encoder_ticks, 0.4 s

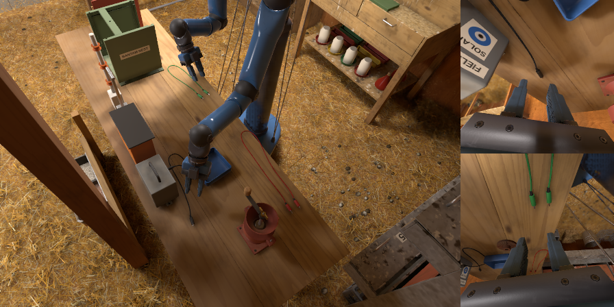R joints -25 -11 129 31 -109 -66, 294 6 135, -12 49 -87, -97 -24 0, 36. L joints 26 20 87 -9 -79 17, 585 502 110, 36 35 -87, -69 72 0, 36. Torso joints 690. Base. Camera 762 961 1102, -32 -45 -84, -85 53 4
1760,1925,3517,2401,811,1297,36,2346,2276,3037,1945,1155,2242,36,690,0,0,2048

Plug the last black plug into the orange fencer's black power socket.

1760,1925,3517,2402,811,1297,36,2339,2415,2789,1850,1217,2461,36,690,0,0,2048
